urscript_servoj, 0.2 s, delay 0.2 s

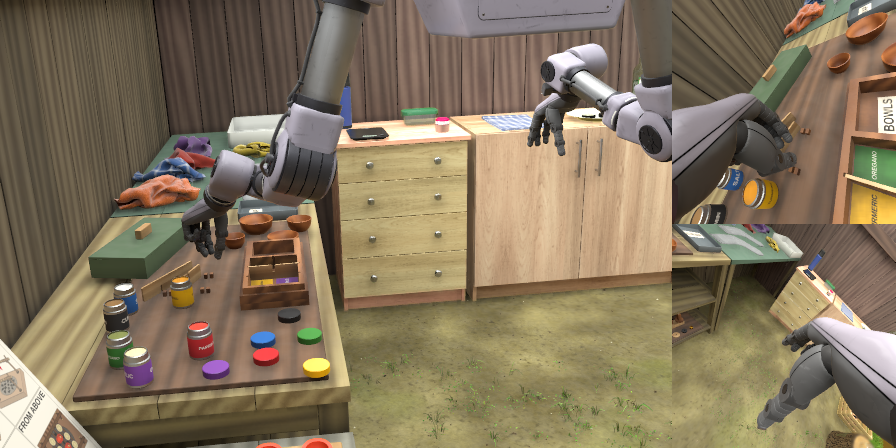R joints -9 16 120 11 -74 9, 430 -330 245, 0 0 -100, 100 0 0, 96, tips 15 -12 123, 26 105 124, 5 106 125, -16 106 122, -40 102 103. L joints -6 19 83 -6 -45 44, 435 459 97, 4 1 -100, -84 -53 -4, 15, tips 15 -32 125, 22 -62 126, 5 -61 125, -11 -40 66, -27 -37 59. Torso joints 661. Base. Camera -983 544 600, 92 -23 -31, -26 -96 -5
servoj([-0.1501, 0.2830, 2.1031, 0.2006, -1.2905, 0.1501]) # right
rq_move(0) # right
set_thumb([0.015, -0.012, 0.123]) # right
set_index([0.026, 0.105, 0.124]) # right
set_middle([0.005, 0.106, 0.125]) # right
set_ring([-0.016, 0.106, 0.122]) # right
set_little([-0.040, 0.102, 0.103]) # right
servoj([-0.1134, 0.3348, 1.4562, -0.1125, -0.7859, 0.7602]) # left
rq_move(216) # left
set_thumb([0.015, -0.032, 0.125]) # left
set_index([0.022, -0.062, 0.126]) # left
set_middle([0.005, -0.061, 0.125]) # left
set_ring([-0.011, -0.040, 0.066]) # left
set_little([-0.027, -0.037, 0.059]) # left
set_torso([0.661])
set_base([0.000, 0.000, 0.0000])

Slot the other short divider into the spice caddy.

servoj([-0.0041, 0.3483, 1.3119, -0.2137, -0.9040, 1.0457]) # left
set_little([-0.027, -0.038, 0.059]) # left
